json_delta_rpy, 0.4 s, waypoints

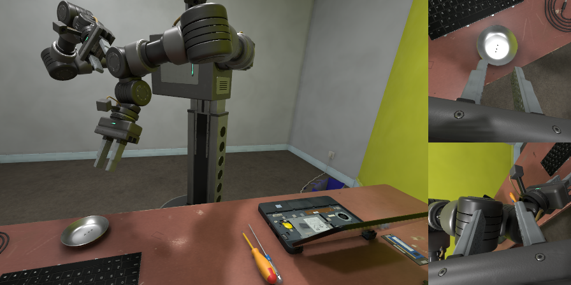R 499 52 416, 33 82 -46, 30 -56 -77, 40. L 581 139 161, 54 7 -84, 13 -99 0, 32. Camera 835 606 389, -82 -48 -32, -52 85 5

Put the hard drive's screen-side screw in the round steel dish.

{"right": {"position": {"x": 0.4, "y": 0.4, "z": 0.1}}, "left": {"position": {"x": -0.1, "y": 0.4, "z": 2.2}, "rotation": {"roll": 0.2, "pitch": 0.3, "yaw": 0.2}}}
